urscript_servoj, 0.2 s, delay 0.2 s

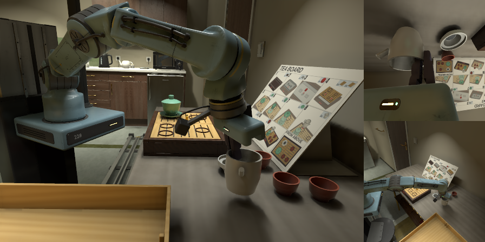R joints 25 67 34 44 -40 78 -76, 773 -134 917, 17 22 -96, -74 67 2, 4. Torso joints 509. Base. Camera 855 -548 1098, -42 86 -28, 89 45 3
servoj([0.4398, 1.1674, 0.5856, 0.7667, -0.6973, 1.3700, -1.3351])
rq_move(241)
set_torso([0.509])
set_base([0.000, 0.000, 0.0000])

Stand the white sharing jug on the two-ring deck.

servoj([0.4872, 0.9754, 0.6677, 1.1922, -0.6677, 1.1425, -1.1427])
rq_move(255)
set_base([0.000, 0.000, 0.0001])
